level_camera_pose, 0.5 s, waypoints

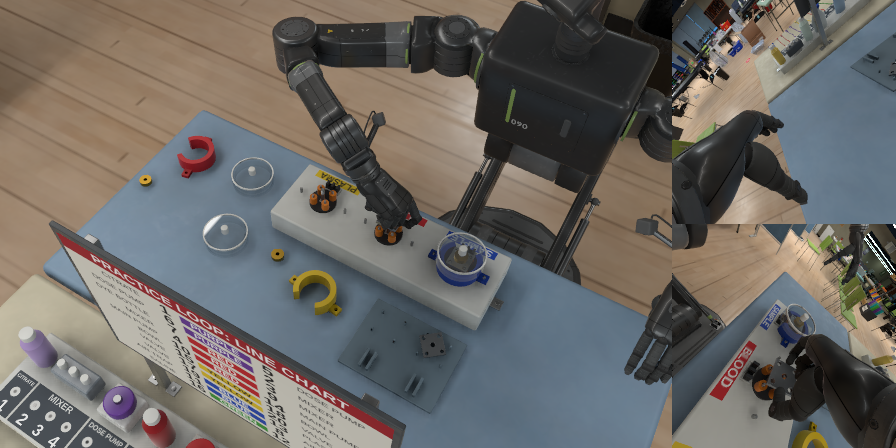R 112 1090 796, -1 100 -1, 86 0 -52, 24, tips 17 20 107, 17 73 108, 6 44 63, -10 42 56, -22 41 51. L 516 1020 493, 0 100 0, 53 0 85, 96, tips 15 12 123, 21 -106 124, 4 -106 125, -13 -107 122, -28 -104 102. Base. Camera 1200, 0 81 59, 100 0 0
R528773449499600499586500448024t500500500i500500500m500500500r500500500l500500500 L629755373500600500553500585096t500500500i500500500m500500500r500500500l500500500 B500500500

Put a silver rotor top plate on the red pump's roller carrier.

R528773449500600500586500449009t499505499i501494498m500501499
